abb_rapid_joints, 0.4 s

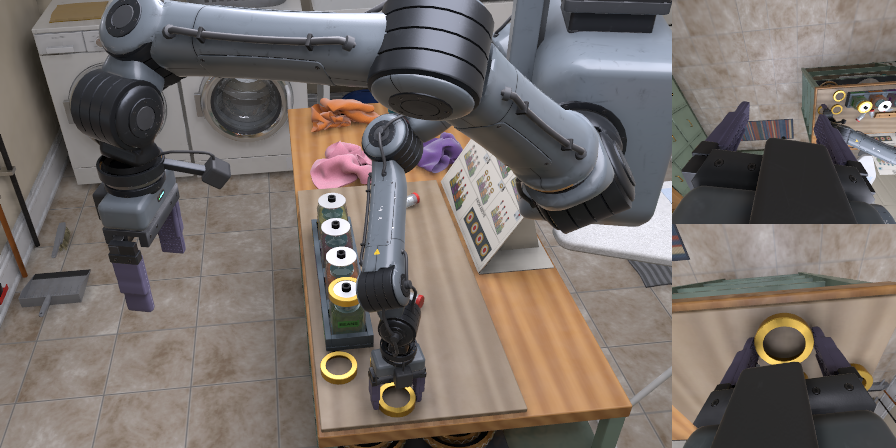R joints 56 -11 -121 71 -57 -24 63, 265 85 26, 1 0 -100, 93 36 1, 77. L joints -34 147 27 78 -78 48 114, 527 419 606, 0 0 -100, 0 -100 0, 94. Torso joints 714. Base. Camera 207 991 1121, 15 -79 -59, -99 -16 -3
T_ROB_R: MoveAbsJ [56.4,-10.8,-121.4,71.2,-56.7,-24.2,62.9], vmax, fine, tool0;
T_ROB_R: g_MoveTo 76.9;
T_ROB_L: MoveAbsJ [-33.6,146.8,27.0,78.2,-78.2,47.8,114.0], vmax, fine, tool0;
T_ROB_L: g_MoveTo 94.0;
Set_torso [713.6];
Set_base [0.0,0.0,0.0];

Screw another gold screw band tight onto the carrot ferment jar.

T_ROB_R: MoveAbsJ [60.4,-8.3,-117.4,79.8,-62.3,-25.0,67.3], vmax, fine, tool0;
T_ROB_R: g_MoveTo 66.7;
